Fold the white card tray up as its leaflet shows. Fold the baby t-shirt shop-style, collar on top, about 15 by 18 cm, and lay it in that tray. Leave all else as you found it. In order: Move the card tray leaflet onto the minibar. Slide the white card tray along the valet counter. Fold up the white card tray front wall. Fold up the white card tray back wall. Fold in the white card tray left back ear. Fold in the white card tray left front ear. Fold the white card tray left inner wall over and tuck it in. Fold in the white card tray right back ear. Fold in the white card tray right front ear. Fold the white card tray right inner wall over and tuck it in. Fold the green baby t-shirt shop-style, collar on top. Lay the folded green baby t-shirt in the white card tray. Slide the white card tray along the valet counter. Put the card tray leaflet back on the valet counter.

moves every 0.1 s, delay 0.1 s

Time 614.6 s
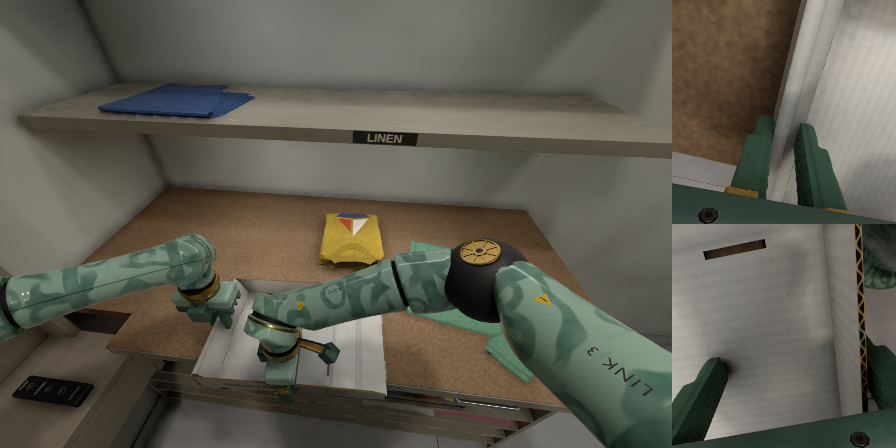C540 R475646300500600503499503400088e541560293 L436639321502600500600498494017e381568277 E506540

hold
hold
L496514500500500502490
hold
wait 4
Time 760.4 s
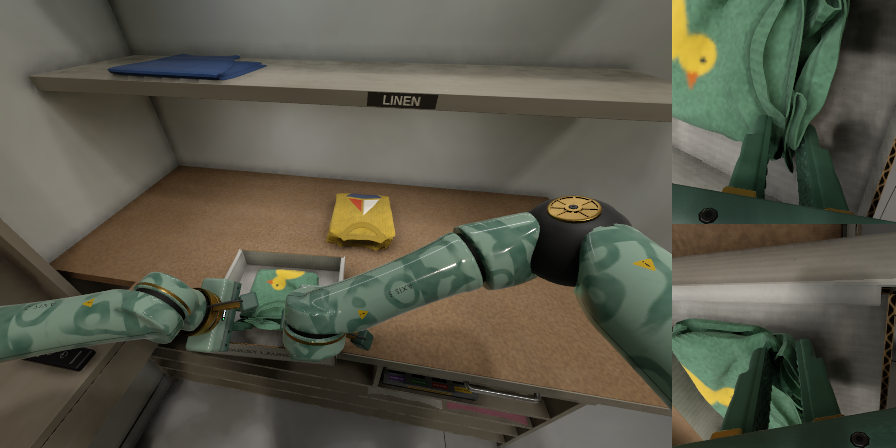C540 R483622313482588544493544410019e560547295 L456624315525588541493544411019e375565268 E506540

R500499492493500501503 L500499492493500500503
R500499492493500501500 L499499492493500500500
R499499493493500501497 L499499493493500501500
R499499493493500501500 L500499493493500501500
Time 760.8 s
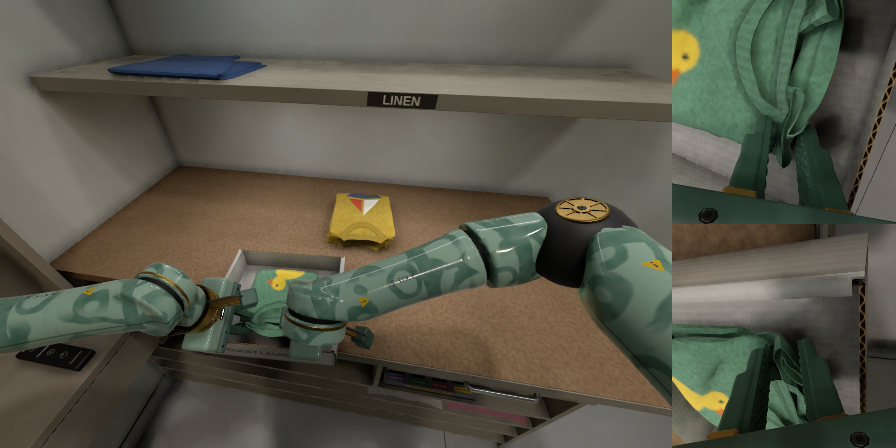C540 R482622310481592535492534406019e562548295 L456623312525591532492535407019e375564269 E506540

R500498494493500500500 L500498494493500501503
R500497495494500500500 L499497495493500501497
R499497496495500501500 L500497496494500500500
R499498497497500501500 L501497497
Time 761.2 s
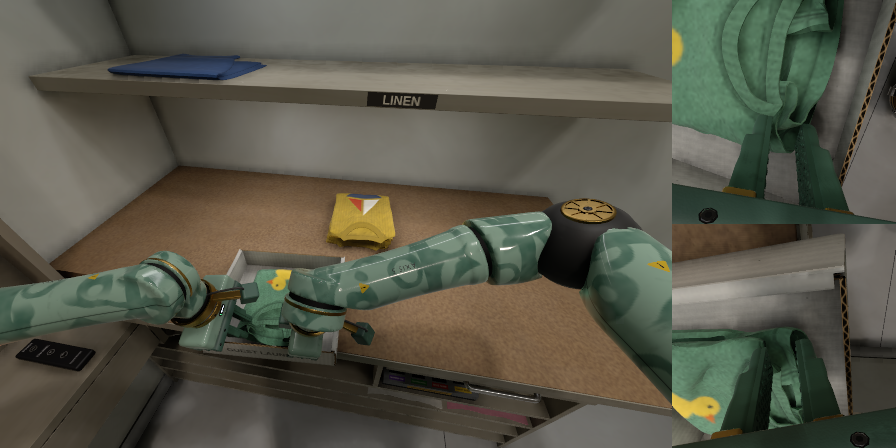C540 R482621308480594526492525404019e563548295 L456622310524594523492525404019e376563270 E506540

R500499499499500500503 L500499499499501500500
hold
hold
L500499499500499500503
